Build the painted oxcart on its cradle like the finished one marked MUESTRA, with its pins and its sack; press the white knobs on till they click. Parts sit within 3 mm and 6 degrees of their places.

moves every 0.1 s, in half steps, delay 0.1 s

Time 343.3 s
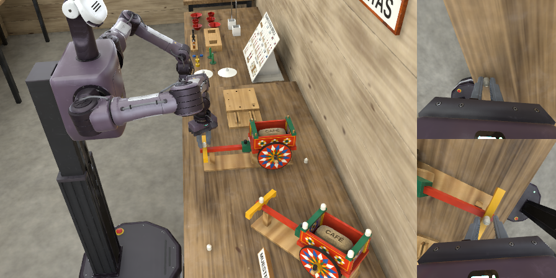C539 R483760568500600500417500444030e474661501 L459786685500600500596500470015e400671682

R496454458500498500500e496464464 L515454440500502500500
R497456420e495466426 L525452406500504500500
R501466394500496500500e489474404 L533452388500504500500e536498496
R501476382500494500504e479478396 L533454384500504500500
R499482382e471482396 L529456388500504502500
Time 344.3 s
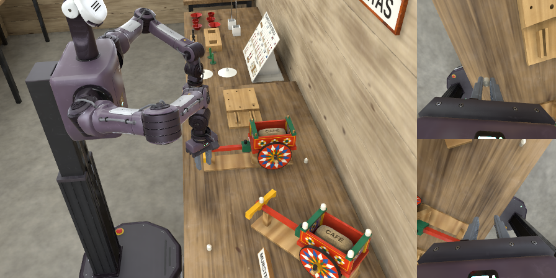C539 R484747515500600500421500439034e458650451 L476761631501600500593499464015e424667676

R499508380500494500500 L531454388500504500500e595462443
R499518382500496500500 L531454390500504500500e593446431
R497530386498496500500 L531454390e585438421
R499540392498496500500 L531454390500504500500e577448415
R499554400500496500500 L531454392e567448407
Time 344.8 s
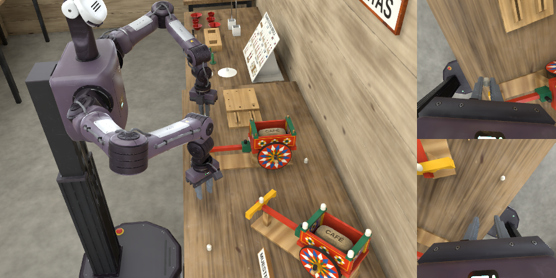C539 R484754483500600500424500435034e439657432 L486748600501600501592500461015e447653657

R499566408500496500500e458548470 L531456392498504500500e555452407
R497574416498494498500e466552478 L531456392498504500500e549470405
R497574426e476542486 L531454392500504500500e541470400
R499556446498498498500e488526494 L531454394500504500500e529460394
R498536464500498500500 L529458400498504498500e521470400
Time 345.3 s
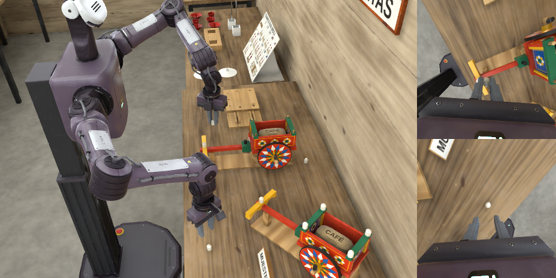C539 R484773461500600500427500432034e429668426 L495736570500600501591500458015e459642630

R498518482 L521466424
R498506494 L515476448498502500500
L506486474
L502494490e500492476
R498498502
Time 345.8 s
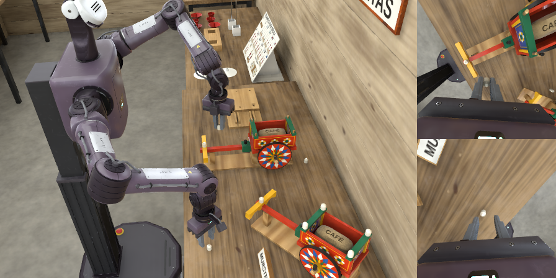C539 R484775458499600500427500432034e429668426 L499730557500600500590500456015e462640618

hold
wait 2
L498498502
hold
R498496504
R498496506
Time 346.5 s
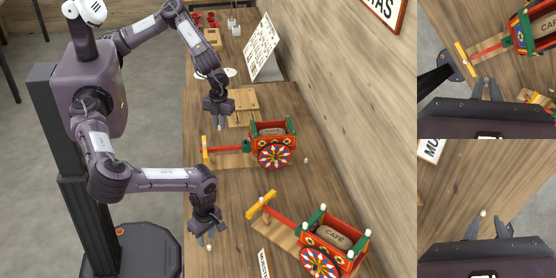C539 R484775458500600500427500432034e429668426 L500730556500600500590500456015e461638617

hold
R498498504
hold
hold
R504518504
R508538508
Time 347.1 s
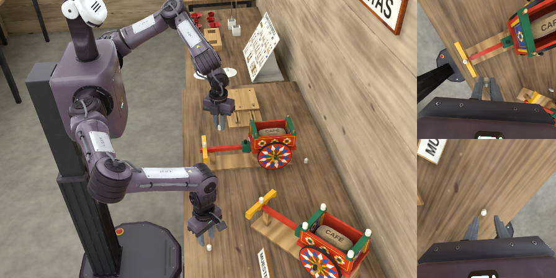C539 R484775459500600500427500432034e429668426 L500730556500600500590500456015e461638617

R506546506
R504544504e518522510
R500528502
R496512502500500498466
hold
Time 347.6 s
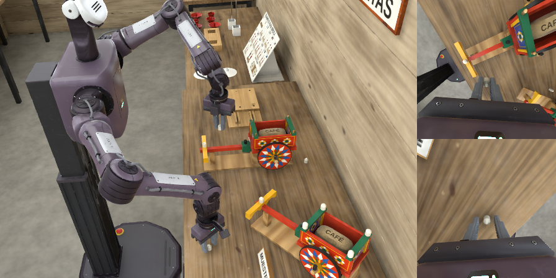C539 R486786460499600500427500432034e435672429 L500730556500600500590500456015e461638617

hold
hold
hold
hold
R498496502
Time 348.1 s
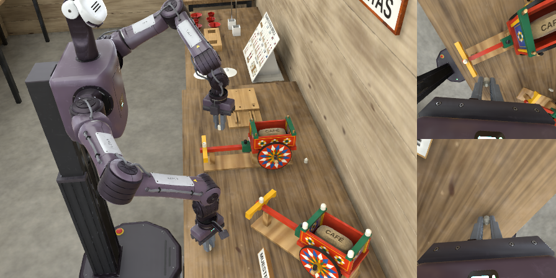C539 R486787460500600500427500432014e434673429 L500730556500600500590500456015e461638617

R498482506
R500464518
R503452550498504500500
R507448584498508500500
R509446600500508500500
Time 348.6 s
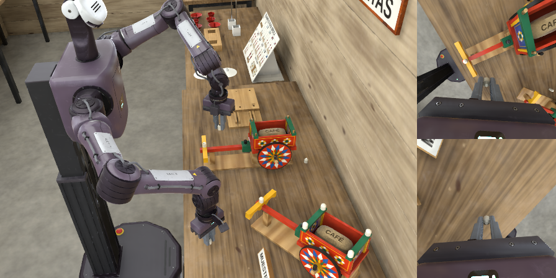C539 R486780465501600500426500433014e435671429 L500730556500600500590500456015e461638617

R509446602500508502500
R509446602500510502500e562484541
R509446600500510500500e559480545
R507448596500508500500e557482549
R507452590500508500500e555484555
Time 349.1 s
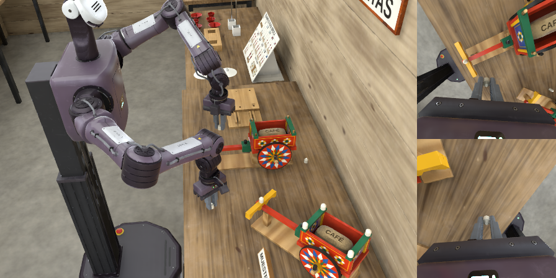C539 R489766492500600500421500439014e449668438 L500730556500600500590500456015e461638617

R505462570500506500500e543476547
R501474546500504500500e530476536
R500486526e516486518
R498494512e508496508
Re504498504
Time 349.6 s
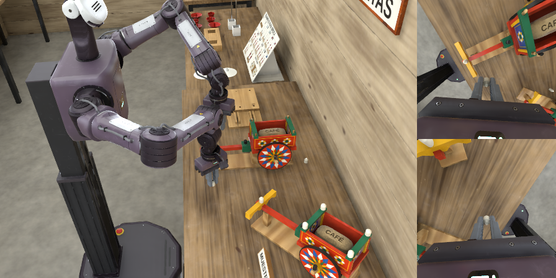C539 R491757509500600499418500443014e458662448 L500730556500600500590500456015e461638617

hold
hold
hold
hold
B503500500
B509500500
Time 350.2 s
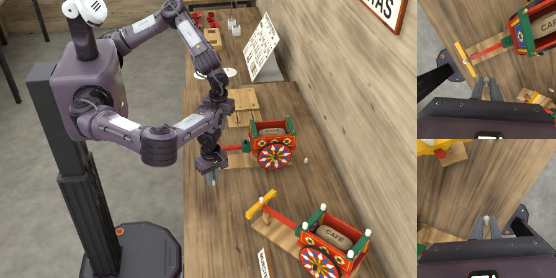C539 R491757509500600500418500443014e458662448 L500730556500600500590500456015e461638617

B516500499
R504500502 B522500499
B528501499
B533501499
B537501499
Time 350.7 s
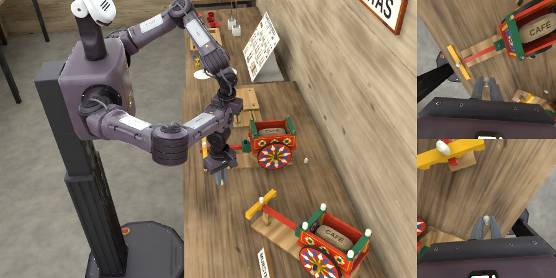C539 R500757509500600500418500443014e468662449 L509730557500600500590500456015e471638617

B541501499
B543501499
B545500499
B546500499
B546501499
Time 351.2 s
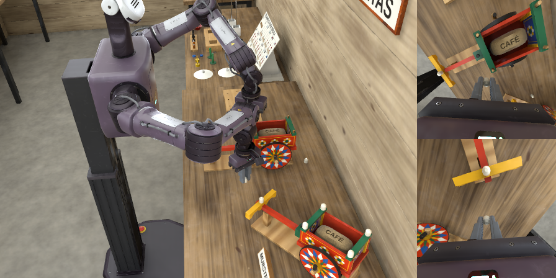C539 R525757511500600500417500444014e495662451 L535730558500600500590500455015e499638619

B545501499
B544501498
B541501498
B537501499
B533500500
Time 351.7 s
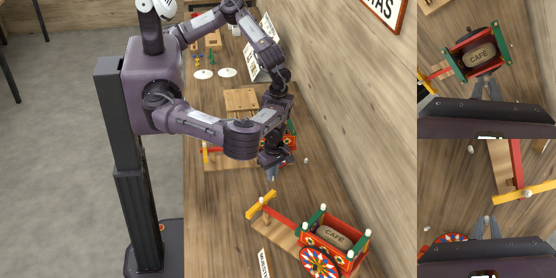C539 R547757512500600500417500444014e514662452 L557730559500600500589500455015e519638620

B528500499
B522500499
B516500500
B510500500
hold
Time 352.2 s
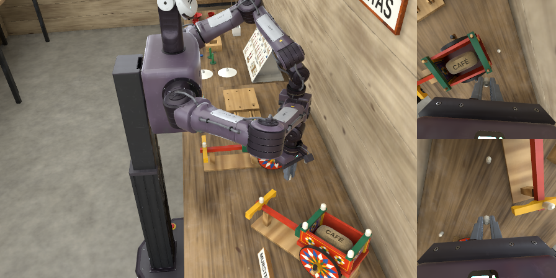C539 R561757512500600500417500444014e528662452 L571730560500600500589500455015e533638621

hold
R496494504 L494498506
R500482514e510484514 L488498522
R504464526e516462528 L479500544
R505438546e518438538 L463500578
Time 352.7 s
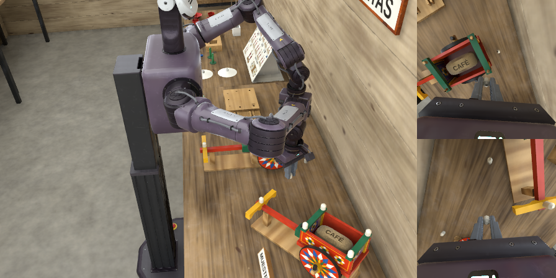C539 R562755513500600500417500444014e529660453 L570730561500600500589500455015e533638623

R507416564e519422556 L449500603
R507412580e521430566 L441498613
R507422590e521436580 L439502611
R511444598e523450588 L443516605
R515462604e527474594 L449536599
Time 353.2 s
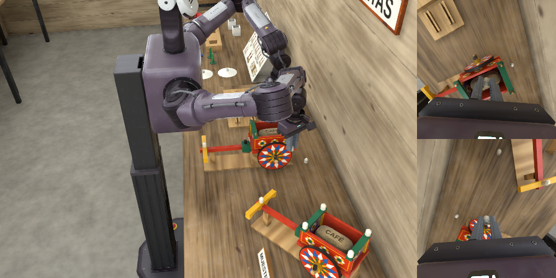C539 R564735532500600499417500444014e534642469 L557730587501600499589499455015e523637649

R515480612e529494600 L455562587
R515494616e527506608 L461584574
R515500616e515502614 L469596558
R515500614e501496618 L473598546e492568532
R513496608e493502614 L480578532e492572528
